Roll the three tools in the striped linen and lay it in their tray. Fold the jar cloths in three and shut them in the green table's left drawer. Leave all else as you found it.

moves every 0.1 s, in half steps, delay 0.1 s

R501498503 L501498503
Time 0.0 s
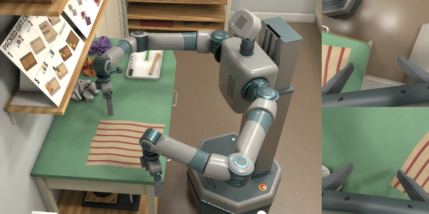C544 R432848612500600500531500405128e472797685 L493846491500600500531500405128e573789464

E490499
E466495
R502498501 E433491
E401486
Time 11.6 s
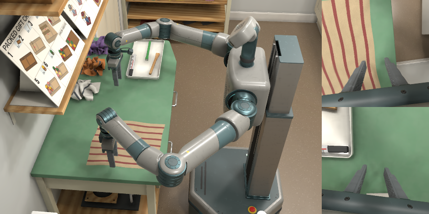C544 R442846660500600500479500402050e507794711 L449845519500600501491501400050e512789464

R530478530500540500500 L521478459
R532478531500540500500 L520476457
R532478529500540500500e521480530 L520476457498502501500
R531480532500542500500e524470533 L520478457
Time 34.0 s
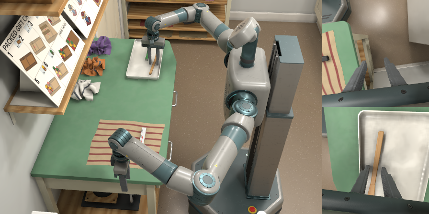C544 R490854709500600500402500521030e559797758 L466835480500600500490500400050e540788444

hold
R500500500500500500496
hold
R502498499500500500496
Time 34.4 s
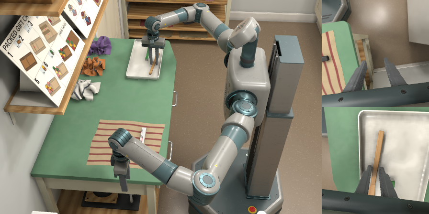C544 R490854709500600500402500521022e559797758 L466835480500600500490500400050e540788444

hold
R503498501501500502496
hold
R503500501500500500496
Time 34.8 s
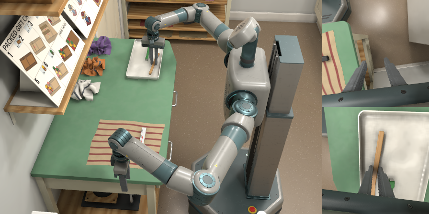C544 R490854709500600500402500521014e559797758 L466835480500600500490500400050e540788444

R502498499
R502498499500500500496
hold
hold
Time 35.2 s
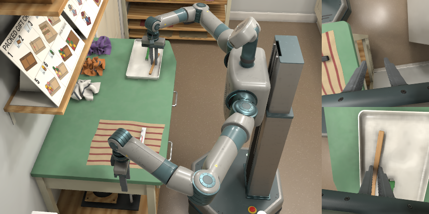C544 R490854709500600500402500521013e559797758 L466835480500600500490500400050e540788444

hold
R500486500
R499470498e492486497
R497450495e488478497
R498438487e483474492
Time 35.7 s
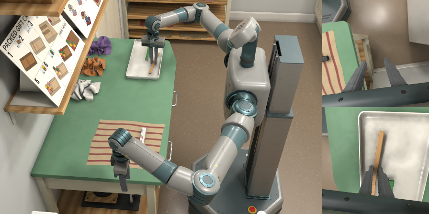C544 R490852709500600500402500521013e559797757 L466835481500600500490500400050e540788444

R495438461500498500500
R490444432
R489462406
R488480395499498498500
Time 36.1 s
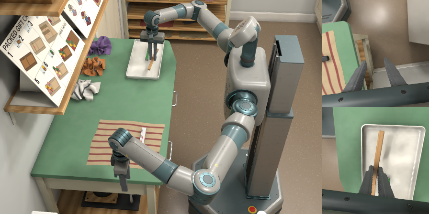C544 R488841703499600500402499520013e553792755 L466835481500600500490500400050e540788444

R488492391
R488496391500496500500e422488448
R490498390
R490498390
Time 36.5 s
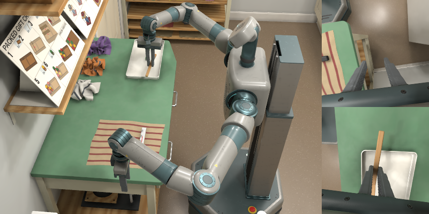C544 R486839683500600500402500519013e539790746 L466835480500600500490500400050e540788444

R490498390498498501500
R488498391
R488498391498496501500
R488498391
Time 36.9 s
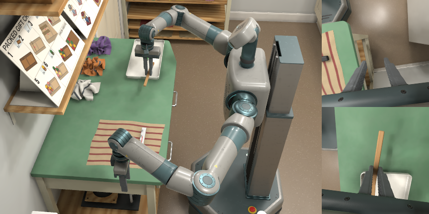C544 R483839663500600501402500518013e525789735 L466835480500600500490500400050e540789444

R488498391
R490498390498498501500
R490498390498496501500
R488498391e446488408
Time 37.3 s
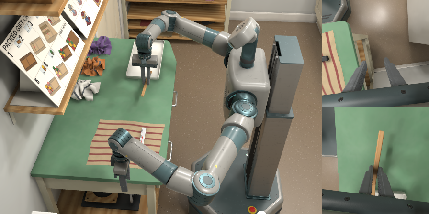C544 R481839643500600501401500516013e512788720 L466835480500600500490500400050e540789444

R489498392
R489498392498498501500
R491498392
R488498391498498501500
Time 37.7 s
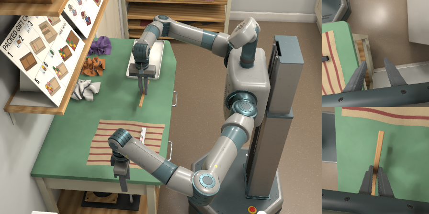C544 R478839623500600500401500514013e503786703 L466835480500600500490500400050e540788444

R488498391
R488498391499496503500
R488498391
R489498392
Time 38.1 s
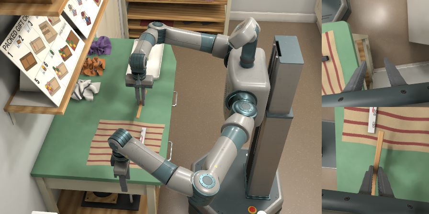C544 R476839602500600500401500513013e496785684 L466835480500600500490500400050e540788444

R489498392500498500500
R489498392
R490500390498496501500
R491504392
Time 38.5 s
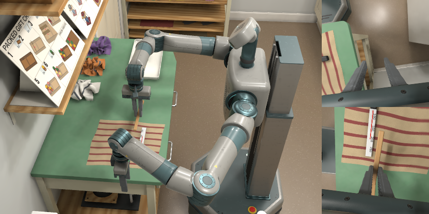C544 R473839582501600501401501512013e493784663 L466835480500600500490500400050e540788444

R490512394
R490522399499498503500
R491532411
R494538430
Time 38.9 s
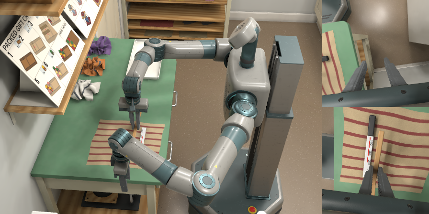C544 R471841563501600500400501510013e494784643 L466835480500600500490500400050e540788444

R497536451
R498528468
R499514483
hold
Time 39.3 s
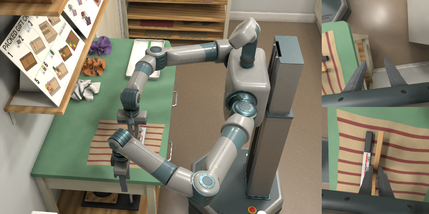C544 R469847552500600500400500510013e496787632 L466835480500600500490500400050e539788444

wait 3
R503498501
R503502501
R503506501
R502514504
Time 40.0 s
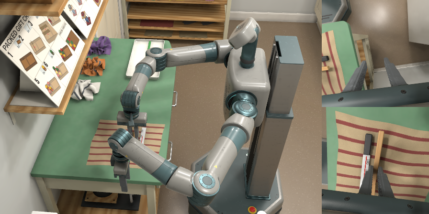C544 R469848551500600500400500509013e496788631 L466835480500600500490500400050e540788444

R502522504
R502524504
R502520504
R502512504
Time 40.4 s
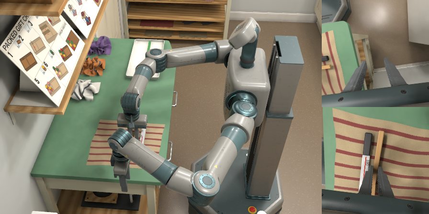C544 R469852551500600500400500509013e496790632 L466835480500600500490500400050e540788444

hold
hold
R503498501
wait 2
R503498501500500500510
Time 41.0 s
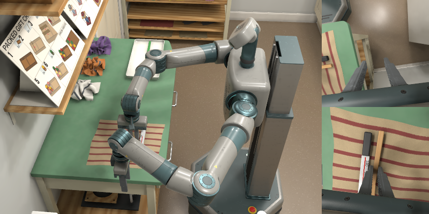C544 R469854551500600500400500509013e496791632 L466835480500600500490500400050e540788444

R504498503500500500505
hold
hold
hold
hold
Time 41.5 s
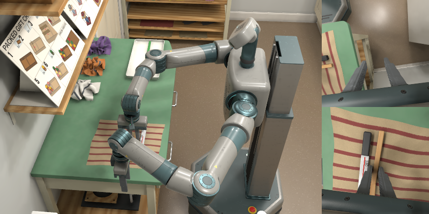C544 R469854551500600500400500509018e496791632 L466835480500600500490500400050e540788444

hold
hold
hold
R502496504
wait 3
R503492501
R503482501
